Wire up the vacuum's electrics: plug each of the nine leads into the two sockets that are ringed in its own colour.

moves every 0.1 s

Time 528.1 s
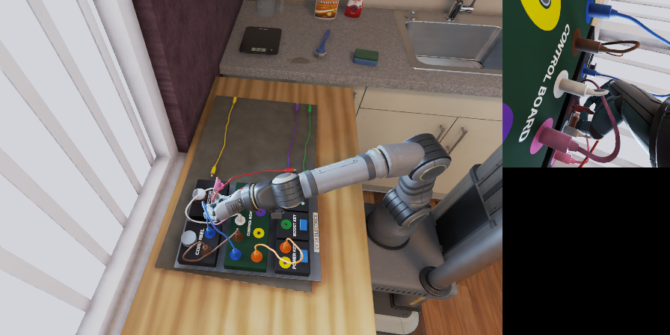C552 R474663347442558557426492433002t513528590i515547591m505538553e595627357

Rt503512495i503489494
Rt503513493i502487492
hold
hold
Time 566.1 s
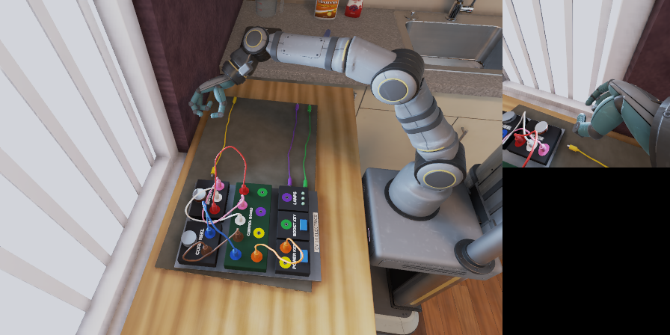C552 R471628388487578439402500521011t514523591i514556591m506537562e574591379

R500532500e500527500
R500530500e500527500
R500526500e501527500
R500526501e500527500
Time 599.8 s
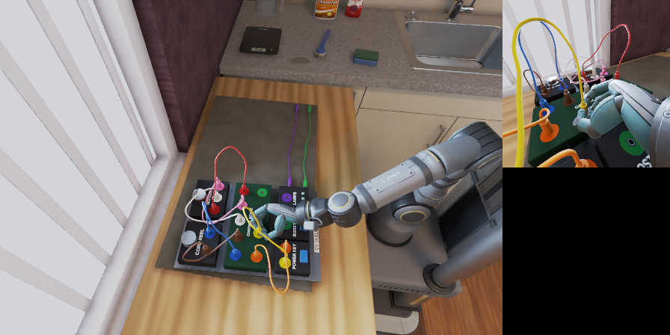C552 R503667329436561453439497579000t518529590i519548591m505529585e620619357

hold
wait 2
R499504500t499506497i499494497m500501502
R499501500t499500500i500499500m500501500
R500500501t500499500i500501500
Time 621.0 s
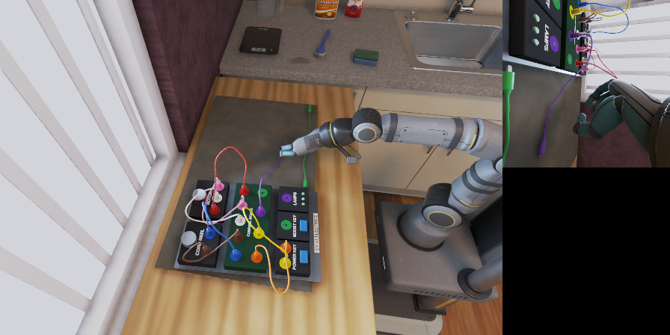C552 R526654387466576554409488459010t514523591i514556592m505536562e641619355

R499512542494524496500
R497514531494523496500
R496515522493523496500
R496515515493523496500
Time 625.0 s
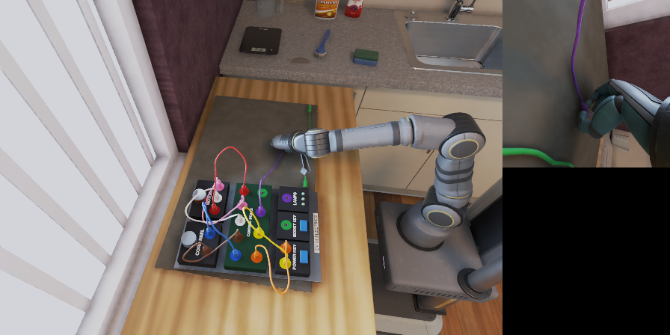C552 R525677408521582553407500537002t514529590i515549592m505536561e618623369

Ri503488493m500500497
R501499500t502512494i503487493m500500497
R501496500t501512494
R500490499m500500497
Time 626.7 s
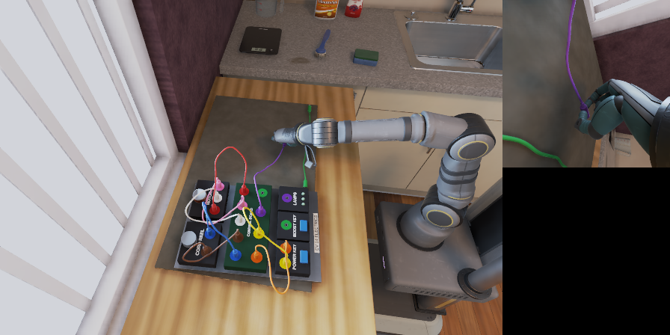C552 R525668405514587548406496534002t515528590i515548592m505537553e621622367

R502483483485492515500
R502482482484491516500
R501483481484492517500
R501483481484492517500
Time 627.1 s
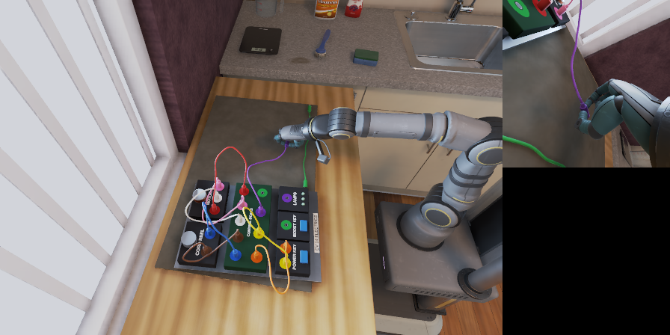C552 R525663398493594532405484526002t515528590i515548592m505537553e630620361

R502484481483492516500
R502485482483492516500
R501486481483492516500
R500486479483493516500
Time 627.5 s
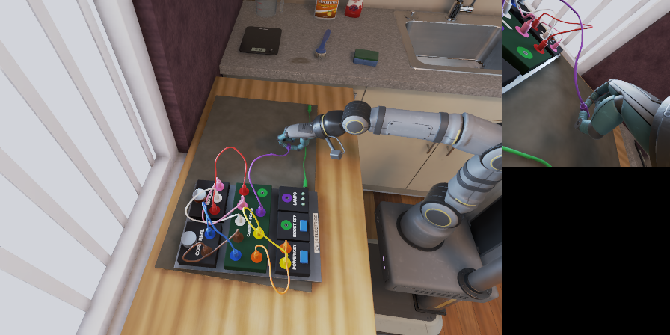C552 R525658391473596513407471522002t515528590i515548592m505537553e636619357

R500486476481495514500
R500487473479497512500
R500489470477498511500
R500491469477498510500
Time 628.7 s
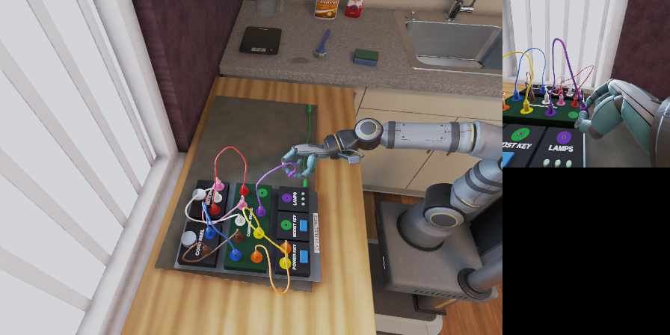C552 R524653361450569448415471543002t515528590i515548592m505537553e645619355

R496514485478501491500
R496515487478500491500
R496515488480500491500
R496514489482500492500
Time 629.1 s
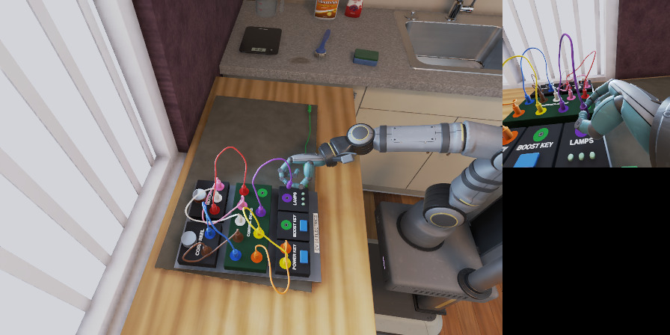C552 R523658356456559432413490548002t515528590i515548592m505537553e641619356

R497511492486501494500
R498508494490501496500
R499504497
R499502499497500499500
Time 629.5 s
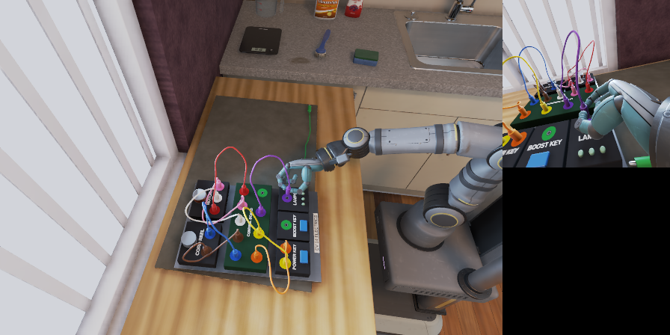C552 R522660354458553426413500550002t515528590i515548592m505537553e639619357

hold
hold
hold
R500503501501500500500
R500505501
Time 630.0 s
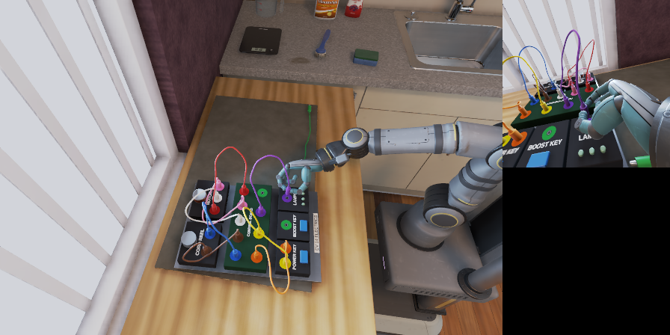C552 R522661354458553426413500549002t515528590i515548592m505537553e639619358

R501508500502500499500
R500508500
R500507500
R500506501
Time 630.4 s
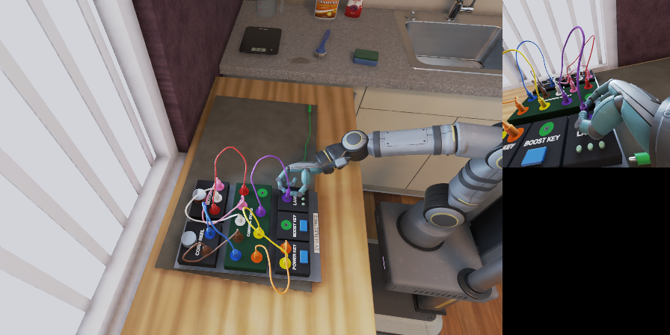C552 R523663354458554427413500549002t515528590i515548592m505537553e639619358

R500504501
R500504501
hold
R500503501
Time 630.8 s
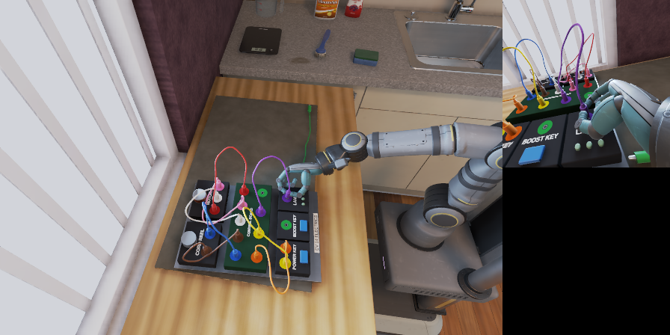C552 R523664354458554427413500549002t515528590i515548592m505537553e638619358

Rt501506497
Rt501508497i502493497
Rt501509496i502492495
Rt501510495i502490494
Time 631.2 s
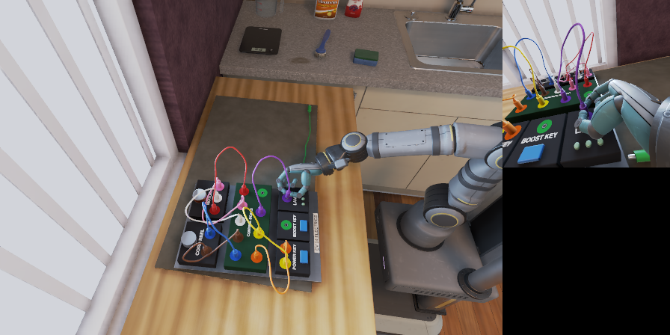C552 R523665354458554427413500549002t515529590i516549592m505537553e638619358

Rt501508496i501491495
R499500500t500505498i500495497
Rt500508497i500492496
Rt501509496i501491495
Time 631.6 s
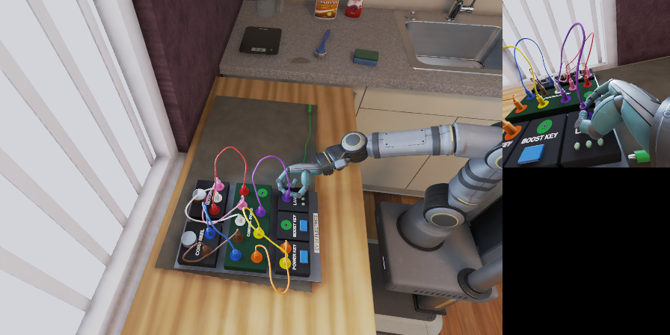C552 R523664354458554427413500549002t515529590i515549592m505537553e638619358

Rt501510495i502490494
Rt502512494i503488493
Rt501509496i501491495
hold
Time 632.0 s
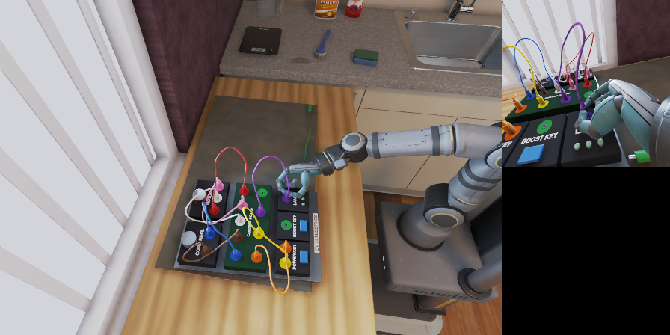C552 R523665354458554427413500549002t515529590i515549592m505537553e638619358

Rt501511494i502489493
Rt501509496i502491495
Rm499496504
Rm499500508
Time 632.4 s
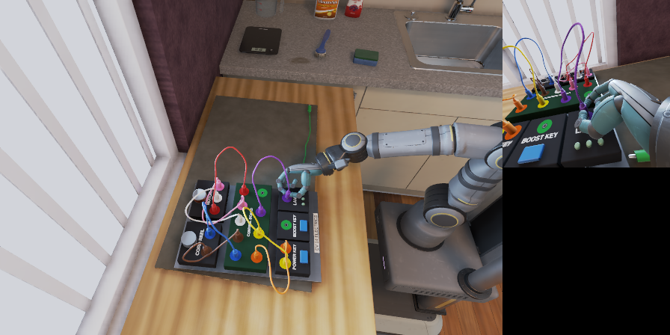C552 R523665354458554427413500549001t515529590i517548592m505535555e638619358

Rm500500509
Rm500500508
Rm500498506
Rm500498505
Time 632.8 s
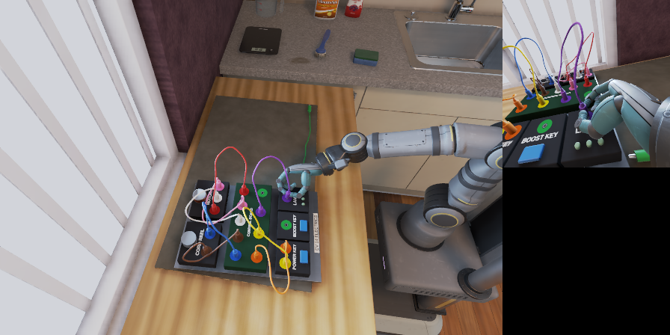C552 R523665354458554427413500549000t515529590i517548592m505535564e638619358

Rm500498505
Rm500498505
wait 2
Rm500498505
hold
Rm500498505
Rm500499505
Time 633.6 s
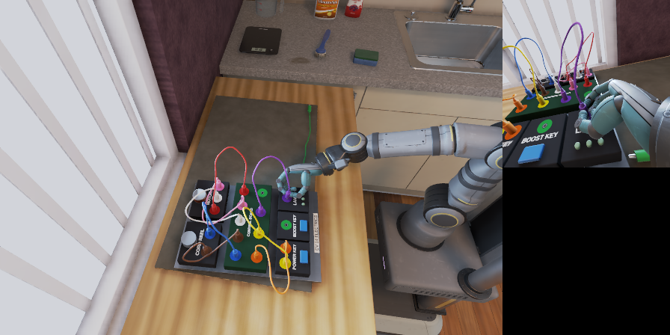C552 R523665354458554427413500549000t515529590i517548592m505530576e638619358

Rm500499505
Rm500499505
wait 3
R499500501m500501505
R499501502m500502507
R499502502
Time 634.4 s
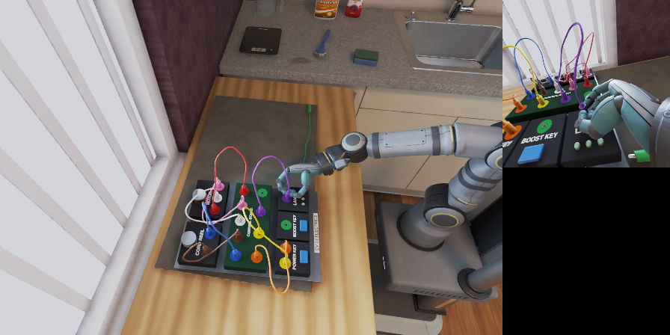C552 R523665354458554427413500549000t515529590i517548592m505529583e638619358

R499503501m499504508
R499505500m499504507
R500506499m499504504
R500507498
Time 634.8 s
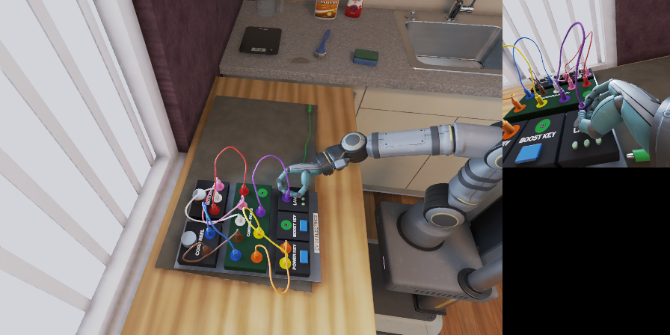C552 R523665355458554427413500550000t516528590i517548592m504530588e638619358

R499507498
R499507498
R499507499m501496492
R499507498m501494491
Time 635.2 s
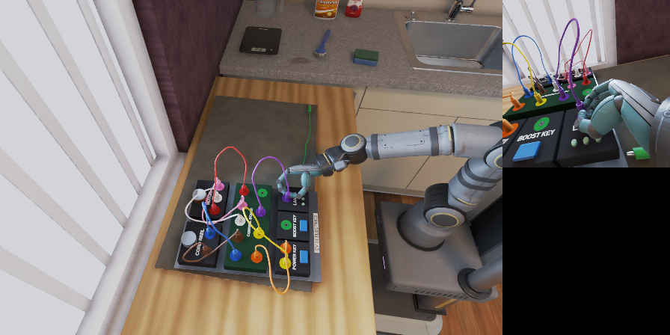C552 R523667355458554427413500550000t516529590i517548592m503532588e638619358

R499508498m502493489
Rm503495491
Rm503498497
Rm502502505
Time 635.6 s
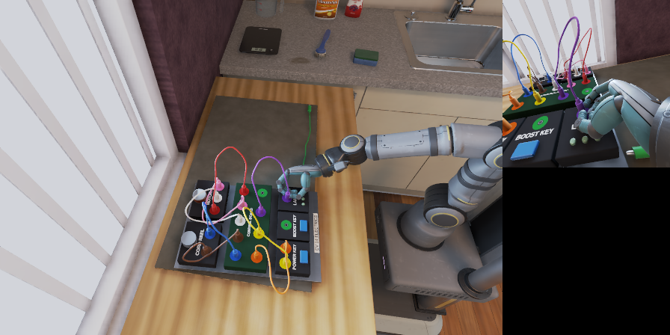C552 R523667355458554427413499550000t516529590i517548592m506525576e637619358

hold
hold
R500502499t500505498i500496498m498502503
R500500500t500500499i500499500m499500499
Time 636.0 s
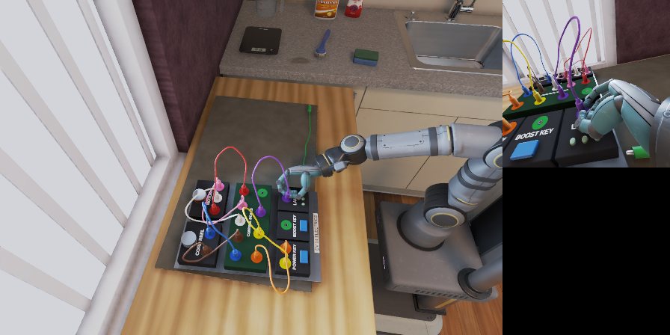C552 R523667355458554427413500550000t515529590i517548592m508525578e637619358

Rt500499500i500501500
R500499500500500500500t500498500i500502500
R500496500t500497500i500503500
R500492499t500496500i500504500m500501499
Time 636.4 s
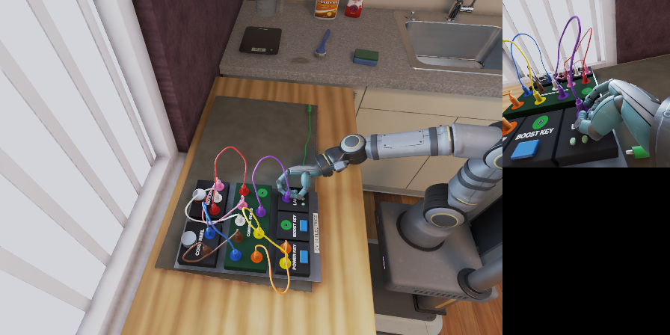C552 R523667355458555427413500549000t515527590i517550592m507525577e638619358

R500489499t500498500i499504499m499504495
R501488499i498502500m499507490
R500488499m498508490
R500489499m499507492
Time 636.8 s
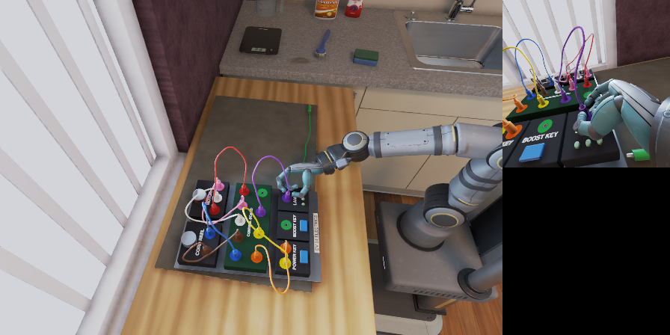C552 R523663354458554427413500550005t515525590i516553592m506532567e639619357

R499492499i499500500
hold
Rm500501499
hold
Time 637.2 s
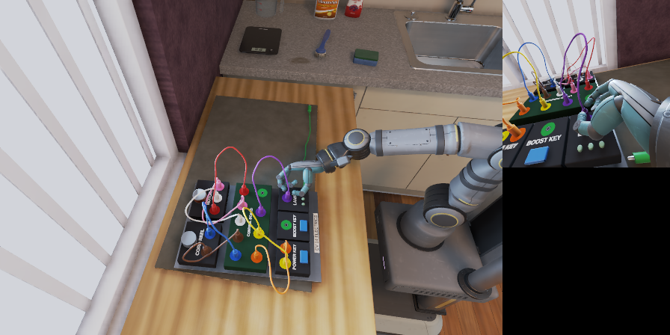C552 R523661354458554427413500550007t515525590i515553592m506536563e640619357

hold
R499500500t500504501i501495500
R498500499
hold
Rt499503500i500497500
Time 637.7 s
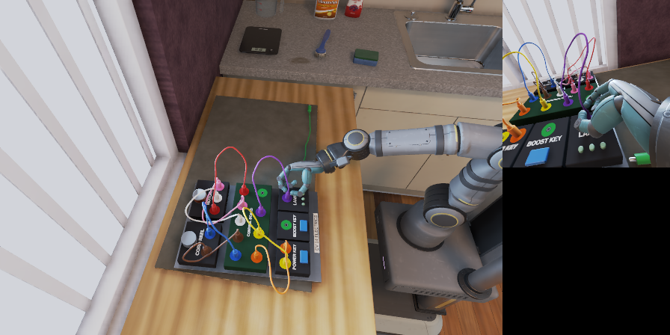C552 R523661354458554427413500550001t515529591i516549592m506536563e639619357

Rt500500499i500499499
Rt500502498i501495498m500501499
R499501500t501506496i502491495m500500497
R499502501t501509495i502489494
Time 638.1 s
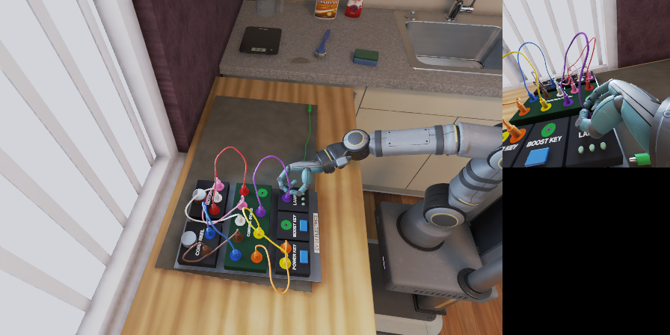C552 R523662353458554427413500550000t515531589i517545591m506536561e639619357

R500503501t499501501i499502501m500500501
R500503501
Rt499500502i498504501
R499503501i499503501
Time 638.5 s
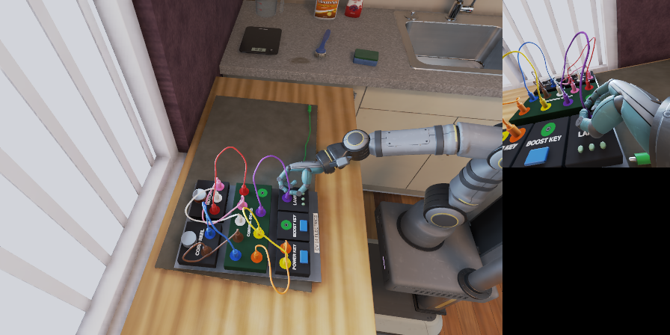C552 R523662354458554427413499550000t515531590i515548591m506537562e639619357

hold
hold
hold
hold
R499504500t499499501
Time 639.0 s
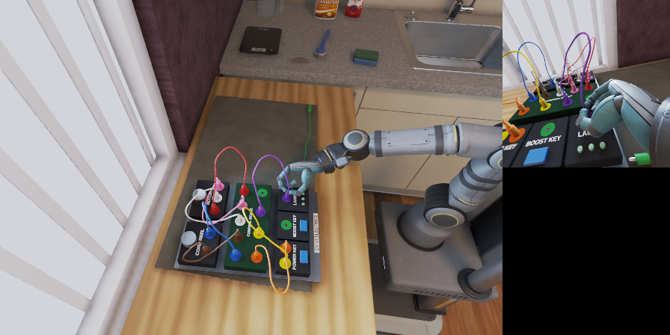C552 R523662354458554427413499550000t515532590i515548591m506537563e639619357

R499505500t499499502
R499506500t499498502
R499506500i499501502
R499506500
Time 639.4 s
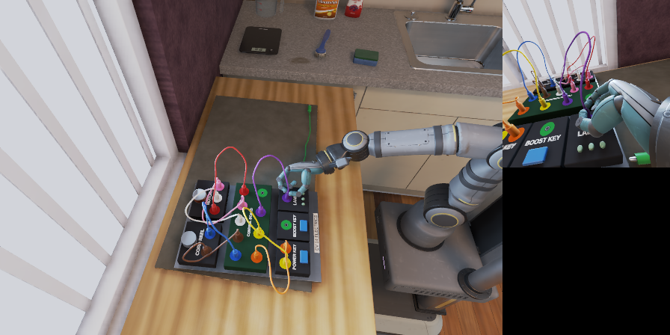C552 R523663354458554427413499550000t515531592i515548591m506537563e639619358

R499506500
R499507500t499500499i499501502
Rt500501499
R500508499t500501498
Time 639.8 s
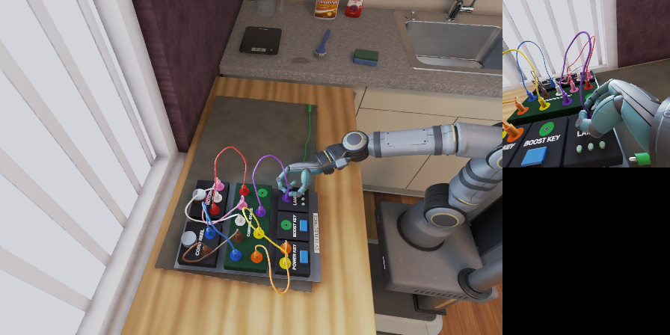C552 R522663354458554427413499550000t514530591i515547591m506537563e639619358

R500509499
hold
Ri499501503
Rt500502499
Ri499501502
Rt500504498i500498500m500500499
Rt501506497i501496499m500500497
R500506500t500503499i500498500m500500499
R500501500t500499500i500500501m500500501
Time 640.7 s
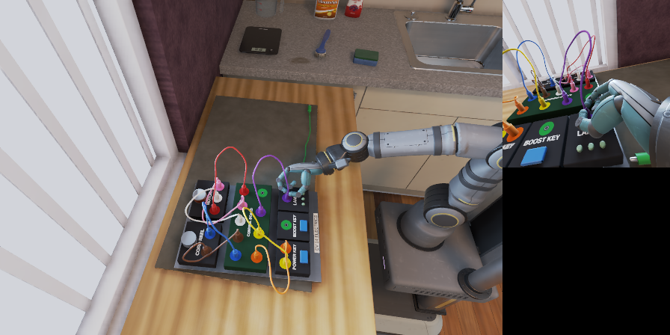C552 R522663354458554427413499550000t515531591i516548590m506537561e639619358

R500499500i499501501
Rt499497500i499502501
R501498502i499503500
R503498506t500496500i500504500
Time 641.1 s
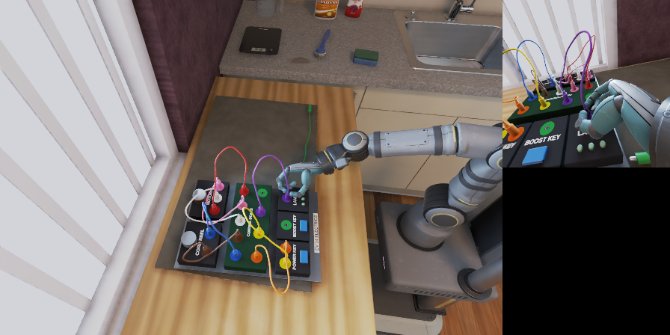C552 R523663354458555427413500549002t514528591i515549591m506537562e639619358

R505496511t500495500i499507500
R508495516i499505501
R508495517t500497500
R508496514
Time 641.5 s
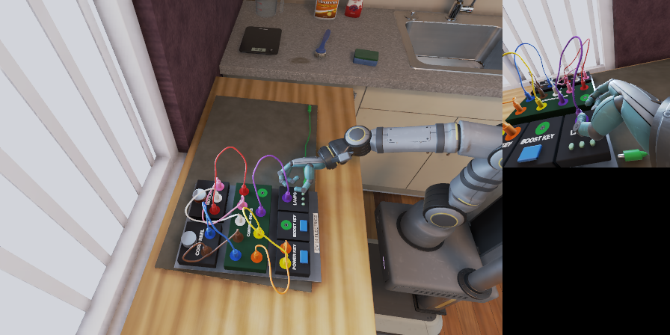C552 R525662357458554427413500550009t514524591i515555591m506537562e640619357

R505497510
hold
hold
hold
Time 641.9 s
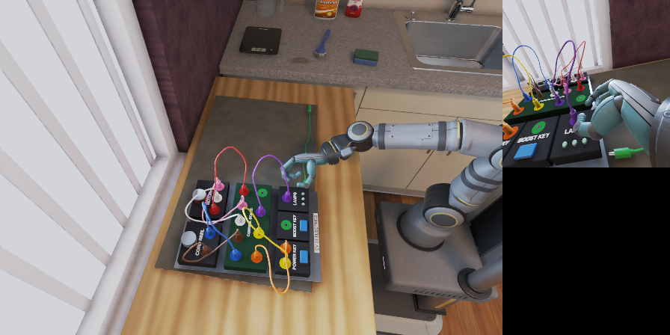C552 R526661360458554427413500550010t514523591i514555591m506537562e641619357

hold
R504499507502497499500
R509498514505494498500
R516496523508489497500
R520496528511486496500
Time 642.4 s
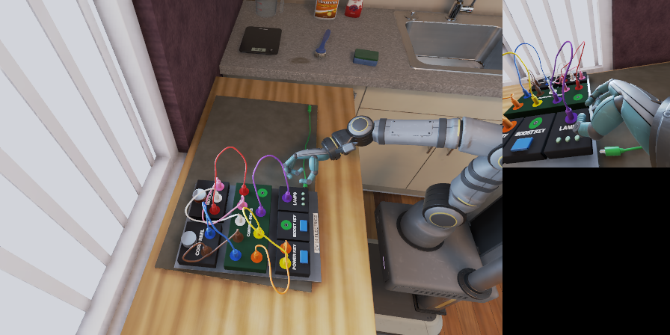C552 R529660363463558427411499545010t514523591i514555591m506537562e641619357

R522497531512484496500
R521501530513483495500
R517513525513483495500
R512526517513484495500
